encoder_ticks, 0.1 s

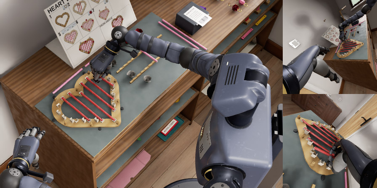R joints 22 42 -4 68 84 -76 -72, 544 -398 33, 8 14 -99, 55 82 16, 0, tips 17 38 104, 19 55 108, 7 45 63, -10 42 56, -22 42 51. L joints 71 18 -46 45 108 -81 -70, 661 71 247, -3 -40 -91, -5 91 -40, 96, tips 15 12 123, 21 -106 124, 4 -106 125, -13 -107 122, -28 -104 102. Torso joints 709. Camera 296 711 1621, 3 -56 -83, -99 -14 5
2297,2527,2000,2827,3003,1180,1230,0,17,38,104,19,55,108,7,45,63,-10,42,56,-22,42,51,2854,2252,1522,2557,3276,1121,1253,96,15,12,123,21,-106,124,4,-106,125,-13,-107,122,-28,-104,102,709

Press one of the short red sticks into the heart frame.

2295,2524,2001,2820,3003,1184,1220,0,21,57,93,23,35,93,7,45,63,-11,43,55,-22,42,51,2854,2251,1522,2554,3276,1120,1252,96,15,12,123,21,-106,124,4,-106,125,-13,-107,122,-28,-104,102,709
